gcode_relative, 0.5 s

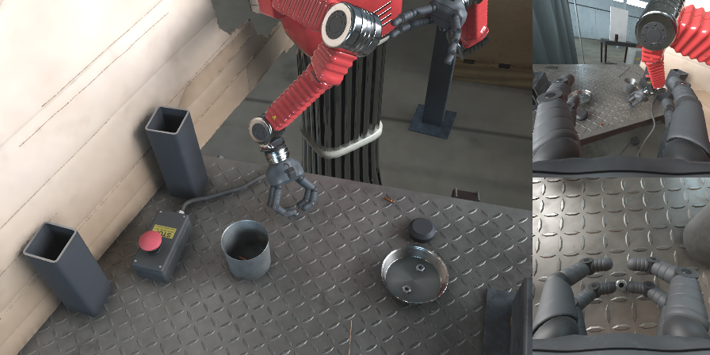R 440 -408 28, 63 -4 -78, -5 -100 1, 16, tips 18 -18 128, 18 15 127, -18 15 127, -18 -15 127. L 382 -20 362, 37 -92 -7, -92 -38 11, 126, tips 18 74 147, 18 -74 147, -18 -74 147, -18 74 147. Camera 1208 -775 1199, -60 23 -77, 46 88 -10

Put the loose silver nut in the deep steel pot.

T1 G91 G1 X-0.1 Y0.0 Z-11.9 A0.3 B0.3 C-0.2 S26.3
T1 M100 (thumb) 0.0 -3.3 1.8
T1 M100 (index) 0.0 5.6 3.0
T1 M100 (middle) 0.0 5.6 3.0
T1 M100 (ring) 0.0 -5.6 3.0
